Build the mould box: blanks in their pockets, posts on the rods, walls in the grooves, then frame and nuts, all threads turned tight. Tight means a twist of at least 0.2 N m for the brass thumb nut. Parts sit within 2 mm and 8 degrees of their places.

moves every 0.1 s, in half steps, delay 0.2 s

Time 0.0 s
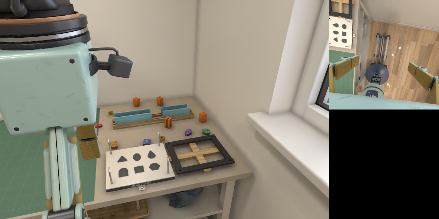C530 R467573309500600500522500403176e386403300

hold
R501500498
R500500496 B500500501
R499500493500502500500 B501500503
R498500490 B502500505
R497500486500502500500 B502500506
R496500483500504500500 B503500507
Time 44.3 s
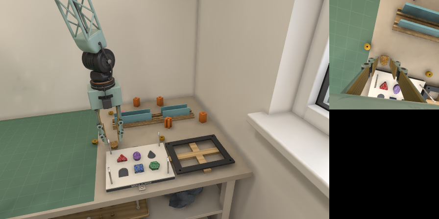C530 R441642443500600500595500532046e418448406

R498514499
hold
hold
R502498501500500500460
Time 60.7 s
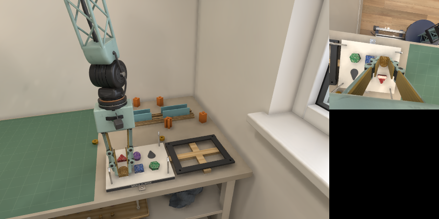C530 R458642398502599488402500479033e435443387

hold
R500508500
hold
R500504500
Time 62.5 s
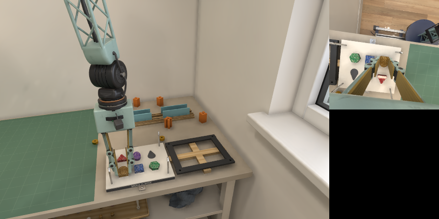C530 R458642398502599489402500479033e435443387

R500502500
R500498500
R500494500
R500490500
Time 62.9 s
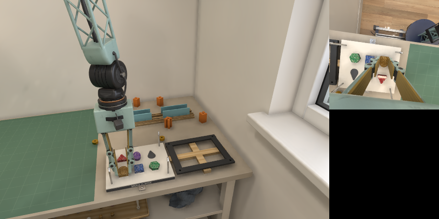C530 R458642398502599488402500479033e435443387

R500492500
hold
hold
hold
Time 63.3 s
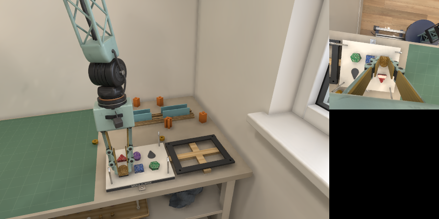C530 R458640398502599488402500479033e434442387

hold
R500504500
R500510500
R503512499
R501510498
R500508500
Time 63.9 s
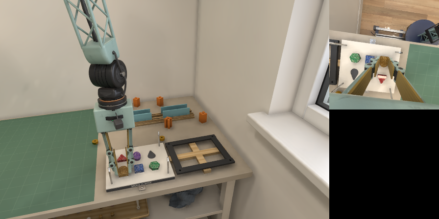C530 R458642398502599488402500479033e435444387

hold
hold
R500506500498500499510
R500506500498500499507
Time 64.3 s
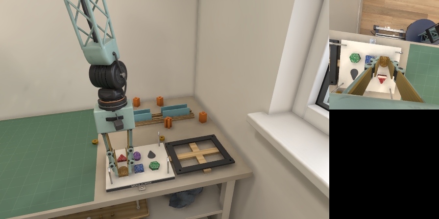C530 R458642398502599489402500479033e436444387

hold
hold
hold
hold
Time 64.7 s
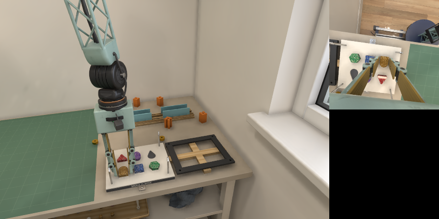C530 R458642398502599488402500479040e435444388

hold
hold
R500488500
R501468503
R498438510
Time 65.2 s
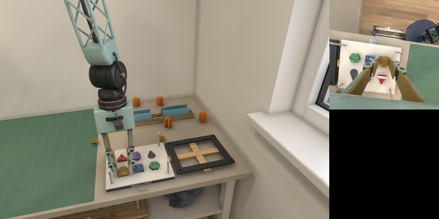C530 R458641398502599488402500479040e435443387

R495418526500500500504
R491420557502502501500
R487442588
R483474612501504503500
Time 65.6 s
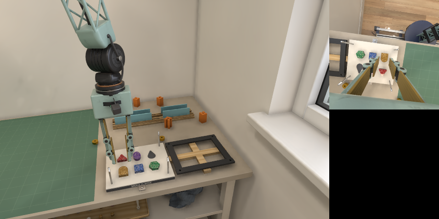C530 R457626405503599489402501480044e425432382

R479498626504504502500
R480512630506504502500
R478514630
R481516629508502501500
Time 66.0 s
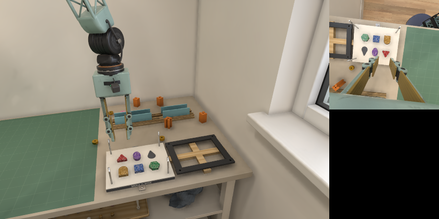C530 R453623430502599490401500483044e418436393

R480516630508504501500
R480516630508504501500
R480516630508502501500
R478516630511504500500
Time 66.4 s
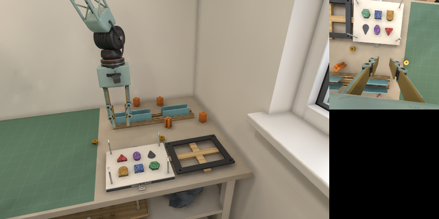C530 R449626458501600492401500485044e413445406

R480516630511504500500
R480516630509502499500
R481516629509502499500
R479516626509504499500
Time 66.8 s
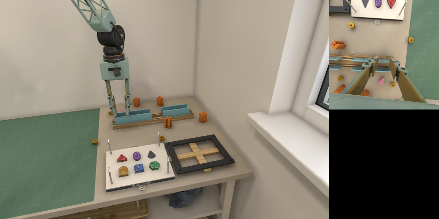C530 R445628486500600494401500488044e409456419

R481520618509504499500
R485532591508502501500
R490542561
R496546531
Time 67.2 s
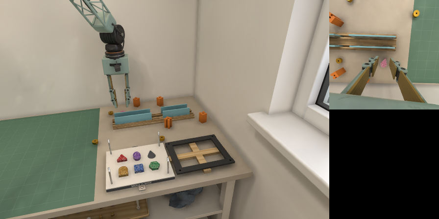C530 R441632510500600497401499490044e406470431

R499538513507500499500
R500522500
R500510500
hold
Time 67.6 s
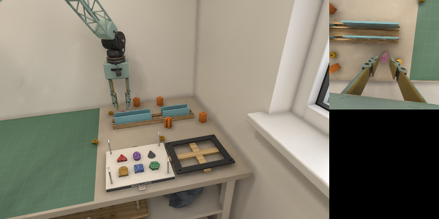C530 R440640514500600499401500490044e406476434

hold
hold
hold
R501508498500496500500
R501518498500492500500
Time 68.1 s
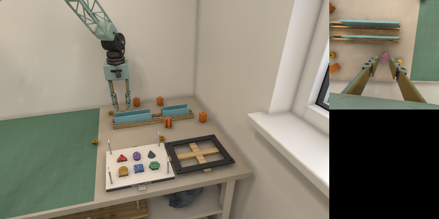C530 R440640514500600500401500490044e406475434

R501526498500494500500
R500526500500496500500
R500516500
hold
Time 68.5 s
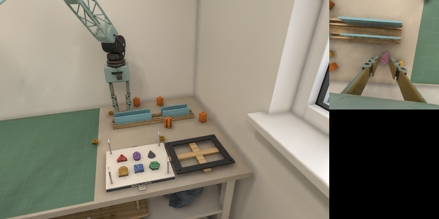C530 R440644513500600500401500486044e407478435

hold
R500500500500500500460
R500500500500500500460
R500500500500500500460
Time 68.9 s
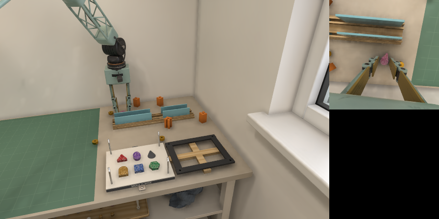C530 R440645513500600500401500485044e407479436

hold
R500500500500500500468
hold
hold
